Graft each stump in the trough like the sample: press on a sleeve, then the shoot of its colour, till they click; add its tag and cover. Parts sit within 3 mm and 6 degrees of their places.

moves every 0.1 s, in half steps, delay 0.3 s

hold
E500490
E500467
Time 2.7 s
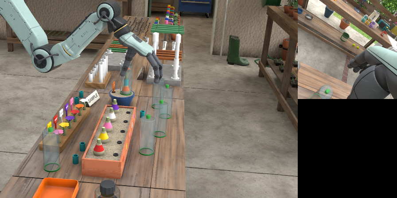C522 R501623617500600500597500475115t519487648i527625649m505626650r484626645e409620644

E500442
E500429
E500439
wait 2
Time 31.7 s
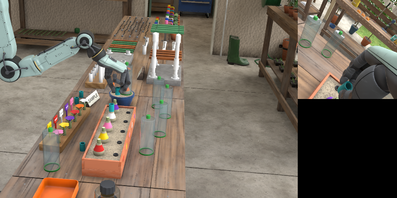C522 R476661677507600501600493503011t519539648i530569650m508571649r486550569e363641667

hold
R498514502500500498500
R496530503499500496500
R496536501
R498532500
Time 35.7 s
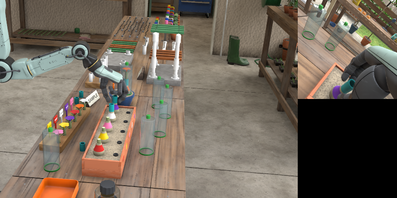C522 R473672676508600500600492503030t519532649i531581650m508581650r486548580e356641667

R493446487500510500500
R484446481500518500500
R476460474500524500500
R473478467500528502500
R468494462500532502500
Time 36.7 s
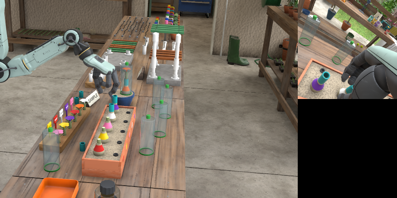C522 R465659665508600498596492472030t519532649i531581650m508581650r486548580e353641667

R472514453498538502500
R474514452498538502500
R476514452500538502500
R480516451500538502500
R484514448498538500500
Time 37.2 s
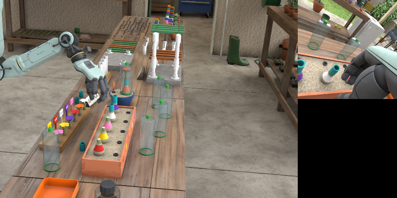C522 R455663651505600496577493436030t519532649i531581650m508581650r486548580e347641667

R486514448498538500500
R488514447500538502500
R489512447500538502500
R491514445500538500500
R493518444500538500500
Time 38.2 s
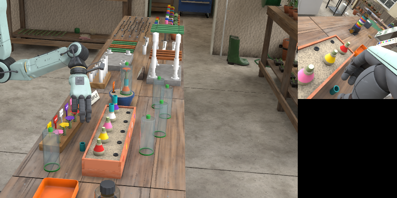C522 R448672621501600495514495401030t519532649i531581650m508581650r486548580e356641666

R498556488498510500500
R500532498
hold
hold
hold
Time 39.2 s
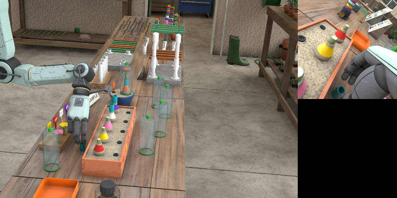C522 R447690612500600495494495400030t519532649i531581650m508581650r486548580e361641665

R500510500t500504500i500495500
Rt500504500i500495500m500494500
Rt500504500i500495500m500494500
R500500500t500504500i500495500m500494500
Rt500504500i500494500m500494500
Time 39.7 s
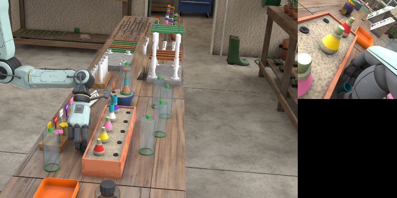C522 R448697612500600495494495400022t519535649i531577650m508576650r486548580e361641665

R500496500t500499500i500494500m500499499
R500478502502498500500t500505499i500498499m500496498
R503458504502494500500t501515496i499496498m499493497r500500497
R507438507500484500500t502520494i499495497m499492496r500500496
R514426509498474500500t502517494i498493497
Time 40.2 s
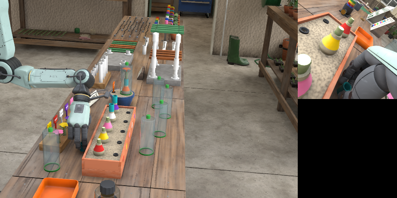C522 R448696612500600495494495400015t519536649i531569651m509570650r486548580e361641665

R519434513500468500500t502518495i498491497m499490496r500500497
R521450514500464500500t502519494i498490497m499489496r500500497
R523462514500464500500t502522493i498489496m500488495r500500497
R523468514500464500500t502523492i498488496r500501497
R521472514500464500500t502520494i498490497m500490496r500501497
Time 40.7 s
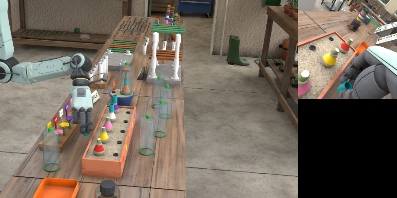C522 R451680614501600495512495401011t520539648i531570650m508570650r486548575e359641665

R521474514500464500500t502518494i498492497m499491496r500501497
R521478514500464500500t502520494i498491497m499490496r500501497
R521480512500464498500t502522493i498489496m499488495
R521480512500466498500t502520493i498490496m499490495r500501498
R521482514502466500500t502522493i498489496m499488495r500502499
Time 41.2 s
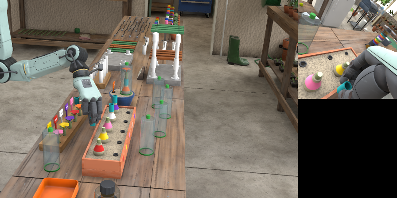C522 R457671619502600495549495413011t519539649i531570650m508570650r486550570e358641665

R523482514502464500500t502523492m499488494
R523482514500464498500t502521493i498490496m499489495
R521482514500464498500t502523492i498489496m499488494
R521482512500464500500
R521484512500466500500
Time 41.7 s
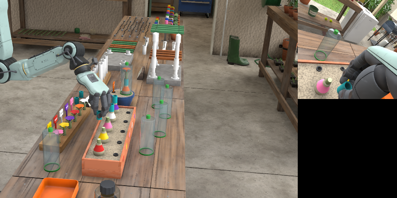C522 R463666623504600496575495434011t519539649i531569650m508569650r486552567e358641665

R519488513502470500500m500489495
R514492509502476500500
R509496506500482500500
R507500505500488500500t502520494i498491497m499490496
R505502503502492500500t501516495i498492497m499492496
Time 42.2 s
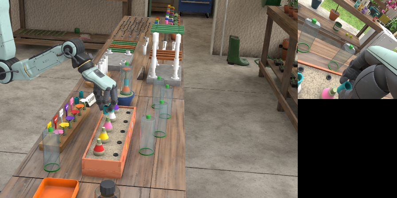C522 R469661626505600498592494461011t519539649i531569650m508569650r486552567e362641663

R502502502
hold
R500500500
hold
R500502500
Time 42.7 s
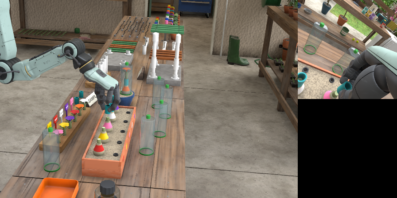C522 R470661627505600499595495469011t519539649i531569650m508569650r486552567e364640662

R500514500
R500528500
R500534500
R500532502
R500520502
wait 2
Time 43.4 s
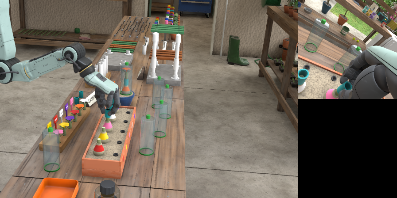C522 R471667627505600499595495469011t519539649i531569650m508569650r486552567e362641662

hold
R500506500t502524492i498489496m500488495
R498512500t503526490i498487495m500487494
R498516500t503527490
R498522500t503530488i497486494m498485493
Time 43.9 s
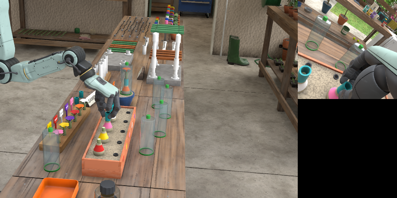C522 R471669627505600499595495469011t519539649i531569650m508569650r486552567e361641663

R496528501t504533486i496484493m498484492
R496532501t505536485i496483493m498481491
R496532501
Rm500482491
hold
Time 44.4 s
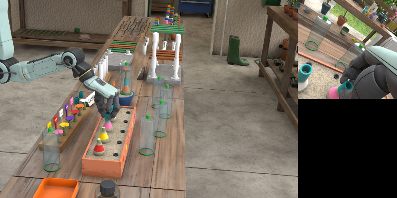C522 R470670627507600498595493469010t519540648i530569649m508569650r486552567e361641663

hold
R500512502
R503500504t502528489i498486495m498487494
R503500504t500510497i499495498m499495498
R500500502t500499500i500501500m500500499
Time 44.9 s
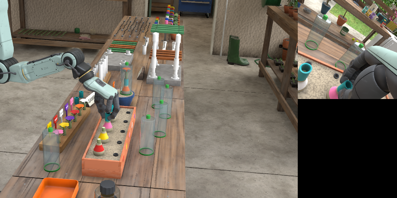C522 R470671627507600498595493469010t521540648i530570650m509569650r486552567e360641663

R500500502m501501500
Ri500501500
Rt500500499m500501500
Rt500498500i499503500m500503500
Rt500494500i499507500m500509500r500498503
Rm500510500r500497507
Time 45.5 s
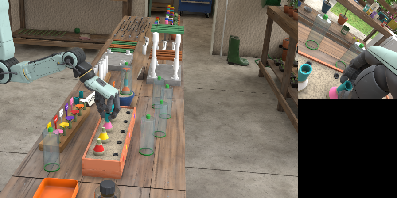C522 R471670627505600499595495469015t520537649i531572650m509570650r486552567e361641663

Rt500498500i500504500m499506500r500497508
R500496500i501501500m499501500r500499507
R500480502t499502500m500498500r500500505
R500462508500498500500r500500503
R500456529498492500500m500499500
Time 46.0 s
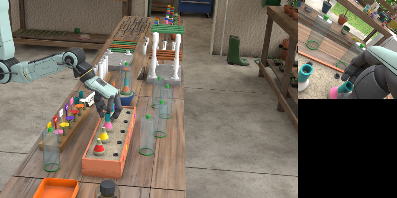C522 R471671628505600499595495469028t520532649i530578650m508581650r487549575e361641663

R499462555496484501500r500500501
R498474584496478501500
R498486600496476503500t500498500i500502500m500502500
R497492609495474503500
R499492608494472501500
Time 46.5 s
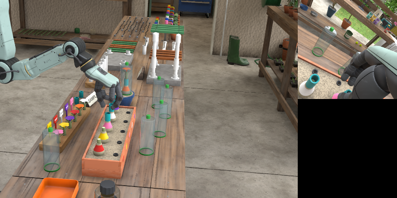C522 R470662634505600497597494475026t519534649i531578650m508579650r487549579e362641663

R499492608496472501500
R497492607498472500500
R496496605498472498500
R497500596496476499500
R500510569498482500500
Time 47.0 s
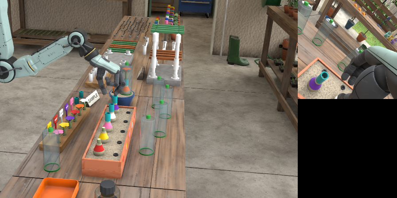C522 R470658666506600492600495503029t519532649i531580650m508581650r486549580e360641666

R500520541500488500500
R500516518
hold
hold
B499500500
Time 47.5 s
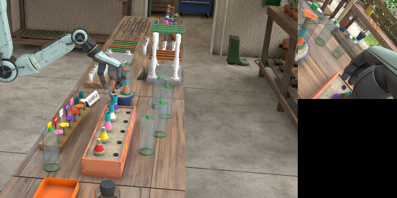C522 R469661685507599490598495520029t519532649i531580650m508581650r486549580e359641668

B493500500
B482500500
B469500500
R492496502 B458500499
B451500499
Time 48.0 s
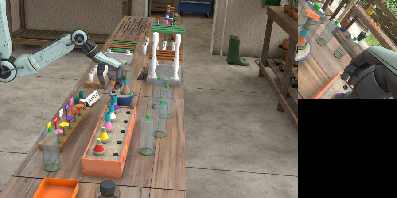C522 R468661685507599491598495520029t519532649i531580650m508581650r486549580e358641668

B448500499
B448500500
B452500500
B459500500
B469500499
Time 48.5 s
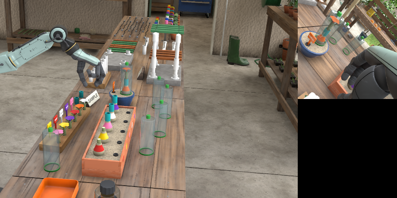C522 R443661691508599491598494520029t519532649i531580650m508581650r486549580e336641674

B481500500
hold
hold
hold
hold
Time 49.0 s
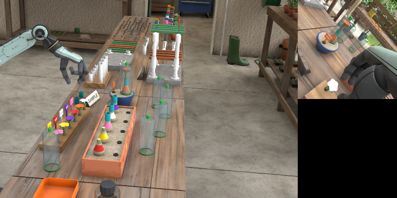C522 R425660696508599491598494520030t519532649i531580650m508581650r486549580e316641679

hold
hold
hold
hold
R501492504
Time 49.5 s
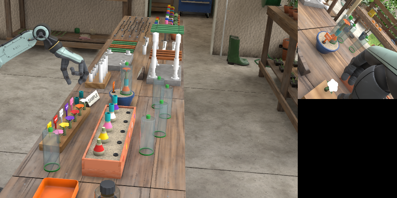C522 R426661696508599491598494520030t519532649i531580650m508581650r486549580e316641679

R498484513500498500500
R499496535498494500500
R497516558496490499500
R499530574496486499500
R499536584496484499500
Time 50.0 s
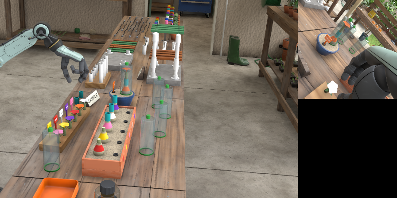C522 R426659698508599491598494521030t519532649i531580650m508581650r486549580e317641679

R498538590498482498500
R496540591498482498500
R496540591498484498500
R498538590498484498500
R498538590498482498500
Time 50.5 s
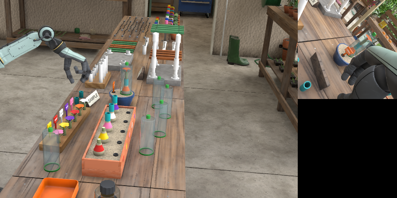C522 R426668720510599487594495535030t519532649i531580650m508581650r486549580e318641682

R497542588498482498500
R499546584497484496500
R498550572499486496500
R499546547502490498500
R500540522
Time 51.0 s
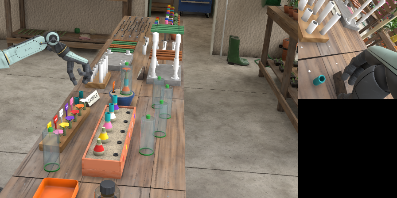C522 R425679744514598485587496549030t519532649i531580650m508581650r486549580e322640687

R499522506
R500506500500500500500
hold
hold
R500516498
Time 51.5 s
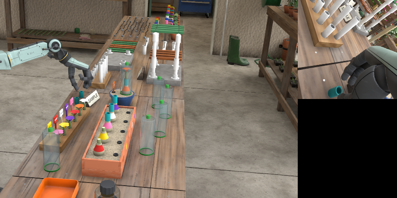C522 R425689753516598485584495554030t519532649i531580650m508581650r486549580e324639690

R498530498502498500500
R498534498
R500530498t500502500i500499500m500498500
R500522500t500505500i500496500m500495500
R498512500i500496500
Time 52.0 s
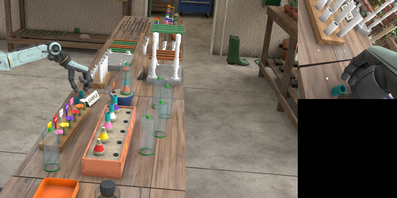C522 R425693753516598486583494555030t519532649i531580650m508581650r486549580e324639690

Rt500504500i500495500m500495500
Rt500504500i500495500m500495500
Rt500504500i500495500m500495500
Rt500501500i500495500m500499500
R502496500t500499500i500495500
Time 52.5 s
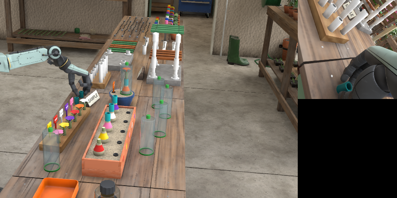C522 R424697753516598486583494555019t519537649i531575650m508575650r486549580e324640690

R502478498t500505499i499499500m500497499
R502454491500502500500t501514496i499496498m499493497r500500497
R508434470500506500500t502519494i498494497m499492496
R516426446500510500500i499492497m499492497r500500496
R521434424500512502500t501518494i498491497m500491496r500500497
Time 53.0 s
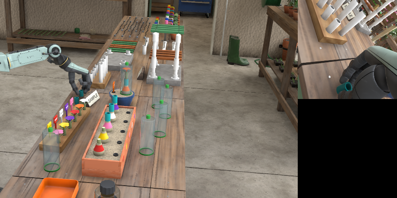C522 R425693753516598486584494555014t519538649i531571650m508572650r486549579e324640689

R527450409500514502500t501520493i498490496m500490496r500500497
R531464400500516500500t501521493i498489496m500489495r500500497
R532474398498518500500r500501497
R530480396498518500500r500501497
R530482396500518500500
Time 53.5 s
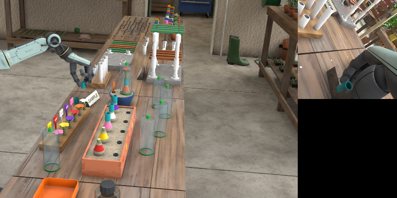C522 R430677734514598486589494545011t520541648i531571650m508571649r487549574e323640686

R532484394500518500500r500501497
R532484394498518500500
R532484394498518500500
R532482396500518498500r500501499
R532482396500518498500
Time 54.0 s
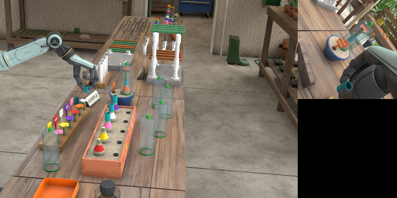C522 R439672705511598484595494530011t520540648i531570650m508571649r486550569e324640682

R530484394498518500500
R532482394498518500500
R532484396500518500500
R532482396500518500500
R530482396498518498500
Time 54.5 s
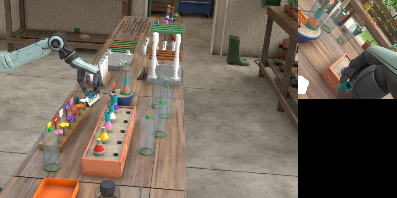C522 R446667679509598483599494515011t520541648i531570650m508571649r486552568e331639678

R530482394498518498500
R532484394500516500500
R532482396500516500500
R532482396498518498500
R532484396498518498500
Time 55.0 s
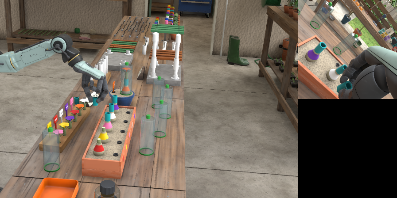C522 R455663649506598482600494498011t520541648i531570650m508571649r486552568e342635671

R530486396500518498500
R528492396500518498500
R527500403498516500500
R521514431498512500500
R514522460500508498500
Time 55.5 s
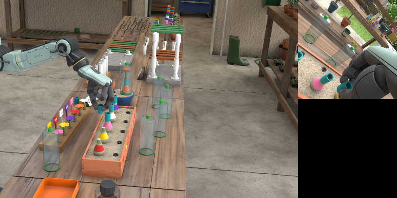C522 R465658617503598482598494480011t520541648i531570650m508571649r486552568e355628660

R505518485
R502504498498500498500
hold
R500500502t500521493m499490496
R500504500
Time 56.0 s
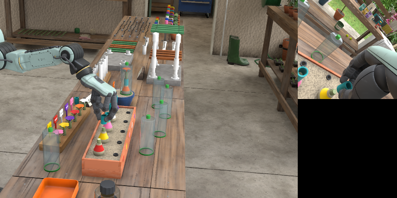C522 R469662603501598482596494472011t520541648i531570650m508571649r486552568e361623653

R498516500502500498500
R496528503504500497500
R496534503
R498532500
R500520500
